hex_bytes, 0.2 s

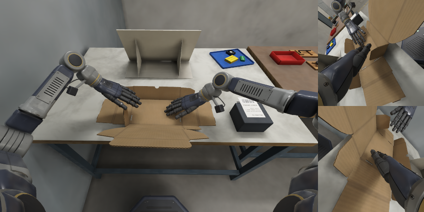R 140 554 400, 3 100 0, -100 3 6, 30, tips 56 104 74, 27 144 97, 4 154 101, -18 145 98, -40 123 85. L -193 480 399, -3 100 -2, -100 -3 4, 30, tips 56 -104 74, 26 -143 97, 4 -154 102, -18 -145 97, -40 -123 86. Base. Head 0 50. Camera 1327, 0 77 64, 100 0 0

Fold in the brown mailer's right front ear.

800800800800800800D738008008008008008007FF7F480B80080080080080080080E8AE71F737810686B21800800800800800800800800800800800800800800800800800800800800
